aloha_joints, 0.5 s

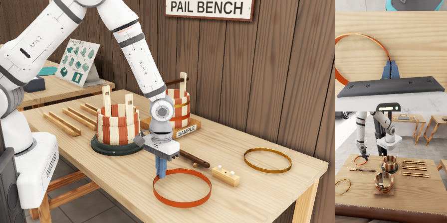R joints 95 39 118 0 23 -45, 20 -459 34, 0 1 -100, 77 64 0, 2. Torso joints 506. Base. Camera -790 -354 547, 93 -14 -35, -15 -99 1
[1.657, 0.682, 2.055, -0.001, 0.409, -0.780, 0.02, 0.506, 0.000, 0.000, 0.000]

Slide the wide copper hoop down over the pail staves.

[1.557, 0.371, 2.159, -0.009, 0.613, -0.928, 0.00, 0.506, 0.000, 0.000, 0.000]
